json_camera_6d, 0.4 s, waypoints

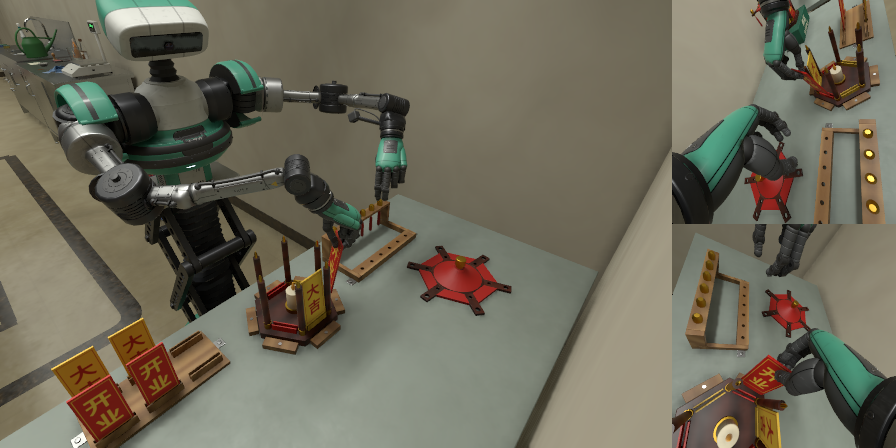R 7 44 822, -8 81 59, 95 -11 28, 0, tips 16 40 123, 23 52 125, 6 51 125, -10 43 56, -22 42 51. L 121 -86 939, 0 83 55, 13 -55 83, 34, tips 15 -22 124, 24 -71 125, 6 -71 126, -10 -40 66, -21 -39 59. Base. Camera 689, -1 -83 -55
{"right": {"position": [0.007, 0.044, 0.822], "rotation": [-0.292, -0.581, 0.759, 0.953, -0.111, 0.282], "gripper": 0.000, "thumb": [0.016, 0.040, 0.123], "index": [0.023, 0.052, 0.125], "middle": [0.006, 0.051, 0.125], "ring": [-0.010, 0.043, 0.056], "little": [-0.022, 0.042, 0.051]}, "left": {"position": [0.121, -0.086, 0.939], "rotation": [-0.991, -0.070, 0.112, 0.132, -0.548, 0.826], "gripper": 0.034, "thumb": [0.015, -0.022, 0.124], "index": [0.024, -0.071, 0.125], "middle": [0.006, -0.071, 0.126], "ring": [-0.010, -0.040, 0.066], "little": [-0.021, -0.039, 0.059]}, "base": [0.000, 0.000, 0.000]}

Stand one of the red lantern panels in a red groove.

{"right": {"position": [0.008, 0.057, 0.830], "rotation": [-0.291, -0.581, 0.761, 0.954, -0.112, 0.280], "gripper": 0.000, "thumb": [0.019, 0.081, 0.097], "index": [0.018, 0.031, 0.113], "middle": [0.004, 0.028, 0.109], "ring": [-0.010, 0.043, 0.056], "little": [-0.021, 0.041, 0.051]}, "left": {"position": [0.121, -0.086, 0.939], "rotation": [-0.991, -0.070, 0.112, 0.132, -0.548, 0.826], "gripper": 0.034, "thumb": [0.015, -0.022, 0.124], "index": [0.024, -0.071, 0.126], "middle": [0.006, -0.071, 0.126], "ring": [-0.010, -0.040, 0.065], "little": [-0.022, -0.040, 0.059]}, "base": [0.000, 0.000, 0.000]}
